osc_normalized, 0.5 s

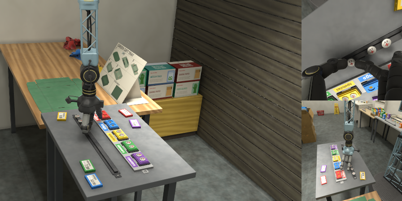R 568 -229 22, 2 2 -100, 74 68 3, 17, tips 0 -23 158, 30 117 164, 0 17 159, -30 120 161. Camera -317 -1491 846, 65 65 -39, 73 -68 10

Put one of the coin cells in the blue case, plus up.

[0.519, -0.093, 0.101, -0.001, -0.004, -0.321, 0.98, 0.000, 0.009, 0.000, 0.000, -0.011, 0.010, 0.000, -0.007, 0.003, 0.000, -0.037, 0.028]
